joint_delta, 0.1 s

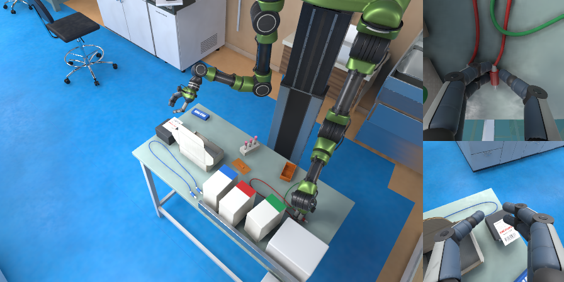R joints 59 -11 123 46 -86 53, 395 -539 1143, 53 -54 -65, -58 -80 18, 30, tips 0 -24 145, 12 23 146, -12 23 146. L joints 2 18 56 -16 -108 -23, 491 264 878, 5 2 -100, -93 37 -4, 11, tips 0 17 146, 12 -11 147, -12 -11 148. Torso joints 841. Base. Camera 1250 206 2206, -55 -33 -77, -51 86 0

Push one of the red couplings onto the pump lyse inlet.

R498501501499500502501t500500500i500500500m500500500 L500501489503515503489t500490495i500508496m500509496 B500500500
